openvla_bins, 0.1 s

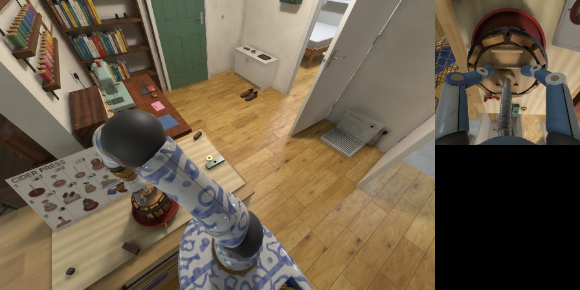R -311 206 721, 8 64 77, -7 -77 64, 55, tips 0 -36 146, 30 18 146, -31 18 146. Base. Camera 856, 0 -66 -75

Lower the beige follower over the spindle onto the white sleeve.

128 127 127 128 128 128 99 128 129 128 127 128 128 128 128 128 128 128 128
